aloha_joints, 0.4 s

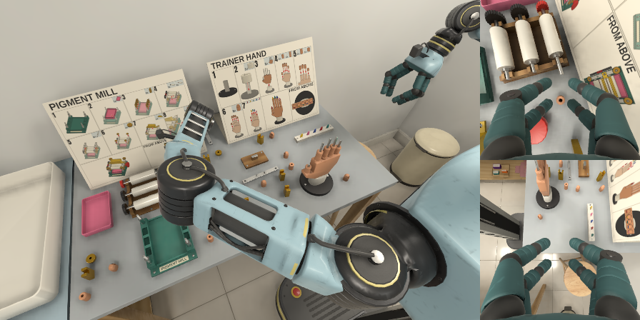R joints 88 80 -71 115 -60 87 -140, 404 -242 237, 1 50 -87, 100 -2 0, 26, tips 18 -21 131, 19 21 131, -19 21 131, -19 -21 131. L joints 94 45 -113 71 -111 78 15, 596 420 61, 15 49 -86, 95 -30 0, 22, tips 19 19 131, 19 -19 131, -19 -19 131, -19 19 131. Torso joints 668. Base. Camera 60 401 676, 57 -23 -79, -41 -91 -3
[1.646, 0.778, -1.972, 1.246, -1.944, 1.366, 0.264, 0.20, 0.019, 0.019, 0.131, 0.019, -0.019, 0.131, -0.019, -0.019, 0.131, -0.019, 0.019, 0.131, 1.538, 1.390, -1.237, 2.006, -1.040, 1.514, -2.444, 0.24, 0.018, -0.021, 0.131, 0.019, 0.021, 0.131, -0.019, 0.021, 0.131, -0.019, -0.021, 0.131, 0.668, 0.000, 0.000, 0.000]

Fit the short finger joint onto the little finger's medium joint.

[1.625, 0.762, -1.975, 1.221, -1.952, 1.352, 0.280, 0.20, 0.019, 0.020, 0.132, 0.019, -0.020, 0.131, -0.019, -0.019, 0.131, -0.019, 0.019, 0.131, 1.538, 1.389, -1.237, 2.005, -1.039, 1.514, -2.445, 0.24, 0.018, -0.021, 0.131, 0.019, 0.021, 0.131, -0.019, 0.021, 0.131, -0.019, -0.021, 0.131, 0.668, 0.000, 0.000, 0.000]
